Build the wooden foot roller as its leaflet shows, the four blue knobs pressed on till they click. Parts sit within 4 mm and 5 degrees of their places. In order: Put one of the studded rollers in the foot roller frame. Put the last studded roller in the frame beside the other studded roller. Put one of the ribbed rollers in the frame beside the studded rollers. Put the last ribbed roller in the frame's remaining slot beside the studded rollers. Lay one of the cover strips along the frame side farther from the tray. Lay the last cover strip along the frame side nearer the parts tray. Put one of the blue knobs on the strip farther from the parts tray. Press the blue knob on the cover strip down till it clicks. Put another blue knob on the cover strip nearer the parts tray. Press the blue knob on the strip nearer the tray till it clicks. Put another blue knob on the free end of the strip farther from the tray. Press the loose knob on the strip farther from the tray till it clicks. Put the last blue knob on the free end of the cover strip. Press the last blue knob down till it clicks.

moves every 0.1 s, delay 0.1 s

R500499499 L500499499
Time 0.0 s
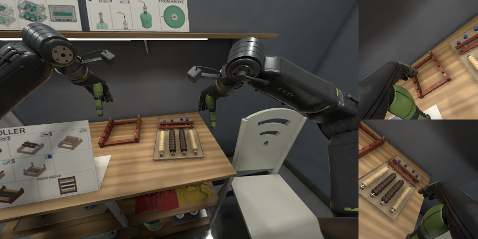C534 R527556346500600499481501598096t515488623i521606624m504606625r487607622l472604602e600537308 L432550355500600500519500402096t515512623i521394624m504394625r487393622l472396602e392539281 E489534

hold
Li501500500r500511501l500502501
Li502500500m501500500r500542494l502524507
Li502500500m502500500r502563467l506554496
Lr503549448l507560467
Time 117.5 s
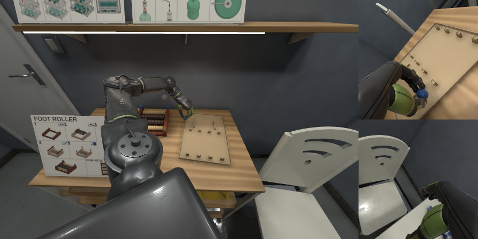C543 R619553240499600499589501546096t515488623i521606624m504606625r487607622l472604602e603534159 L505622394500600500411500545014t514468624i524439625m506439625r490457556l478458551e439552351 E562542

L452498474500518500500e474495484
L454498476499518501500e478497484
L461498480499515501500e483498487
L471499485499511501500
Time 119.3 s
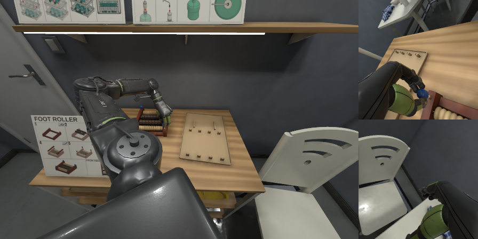C543 R619553241499600499589501546096t515488623i521606624m504606625r487607622l472604602e603535159 L479623381500600499432500573015t515468625i524439625m507439625r490457556l478458551e428550343 E562542

L501511499
L501509500
L500507499
L500506499
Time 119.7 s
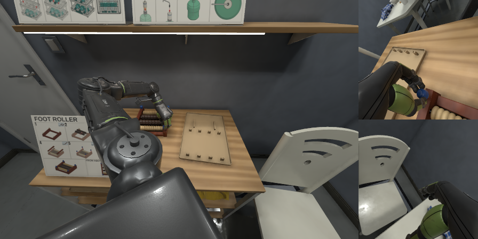C543 R619553240499600499589501546096t515488623i521606624m504606625r487607622l472604602e603535159 L479627381500600499432500573015t515468625i524439625m507439625r490457556l478458551e429550344 E562542

L500506499
L501506499
hold
L500501499
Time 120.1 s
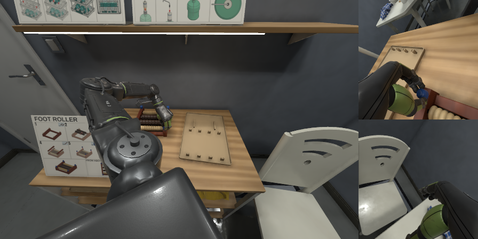C543 R619553241499600499589501546096t515488623i521606624m504606625r487607622l472604602e603535159 L479630381500600499432500573015t515469625i524439625m506439625r490457556l478458551e430551345 E562542

Lt502489497m499503499
Lt502487496i499506498m499504498
Lt501490497i499505498m500503499
Lt500497500i500502500m501501500
Lt500502500i500499500m501499500
Lt500504500i500497500m500497500
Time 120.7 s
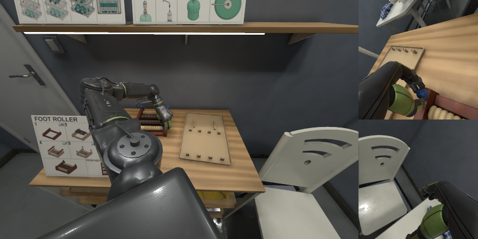C543 R619553241499600499589501546096t515488623i521606624m504606625r487607622l472604602e603535159 L479630381500600499432501573016t515469625i524438626m506439625r490457556l478458551e430551345 E562542

Lt500505500i500495500m500495500
Lt500505500i500494500m500493501r500502504l500501504
Lt500503500i500496500m500496501l500501503
Lr500502507l501502506
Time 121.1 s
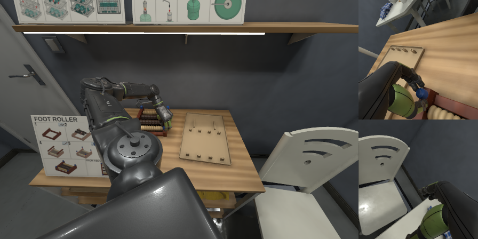C543 R619553241499600499589501546096t515488623i521606624m504606625r487607622l472604602e603535159 L479630381500600499432500573028t515475625i524432625m507432625r490458558l478459553e430551345 E562542

L500498499r500500504l500501503
L500495499r500500504l500500503
L500491499t500494500i500505500m500506500r500500504l501500503
L500487499501500500500r500501503
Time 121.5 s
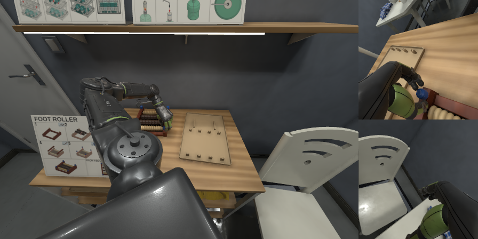C543 R619553240499600499589501546096t515488623i521606624m504606625r487607622l472604602e603535159 L479629381500600499432500573028t515475625i524432625m506432626r490459564l478460558e430550345 E562542

L500485499t500494500i500505500m500506500
L500490499t500495500i500505500m500506500
Lt500495500i500505500m500506500
Lt500495500i500505500m500506500
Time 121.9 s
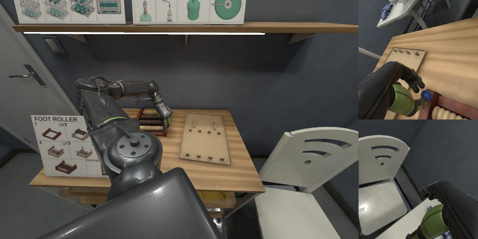C543 R619553240499600499589501546096t515488623i521606624m504606625r487607622l472604602e603535159 L479625381500600500432500573013t515467625i524439626m506441626r490460566l479461560e428550344 E562542

L500500499t500495500i500506500m500506500
Lt500495500i500506500m500506500
L500500499t500495500i500506500
L500500499i500503499m500502499
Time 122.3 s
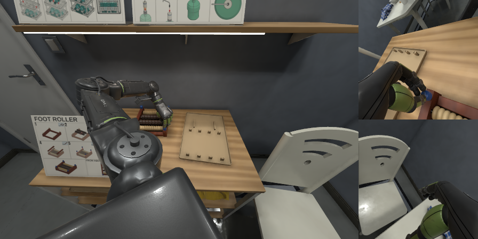C543 R619553241499600499589501546096t515488623i521606624m504606625r487607622l472604602e603535159 L479625381500600500432500573000t515461625i524446626m507448626r490460566l479461560e428550344 E562542

L500501499t501491497i499505498m499504497r500500499l500500499
L500502499t502482493i498508497m499509495r500500497l500500497
L500503499t502481492i497509497m499509495
L500505499t501491496i498504498m500504498r500500497l501500497
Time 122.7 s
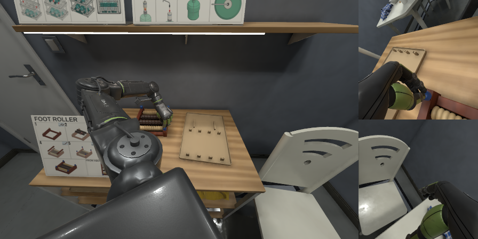C543 R619553241499600499589501546096t515488623i521606624m504606625r487607622l472604602e603535159 L479626381500600500432500573000t515457624i524450625m506451624r490460564l479461558e429550344 E562542

L500508500t500495498i499502499m500504499r500500497
L500510500l500500498
L500513500500500500500r500499499l500499499
L499514500
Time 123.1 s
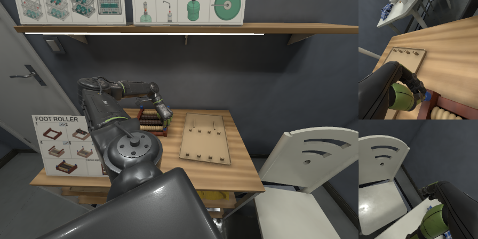C542 R619553241500600500589501546096t515488623i521606624m504606625r487607622l472604602e603535160 L479627382501600501431500573000t515458624i523450625m506452624r490460561l479460555e429550345 E562542

L499516500r500499501l500500501
L500501502
hold
Lm499501499
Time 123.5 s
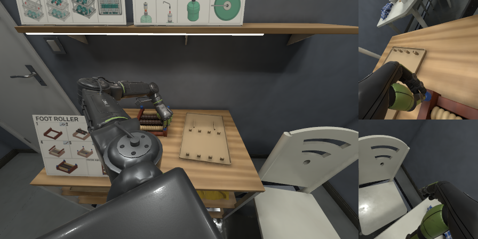C542 R619553241499600500589501546096t515488623i521606624m504606625r487607622l472604602e603535160 L479626382500600501431500573000t515458624i523449625m507452625r490459562l479460556e429550345 E562542

Lm499503499
hold
L500501500t500495499i500502500m500502500
L500499500t500496499i500501500r500500499
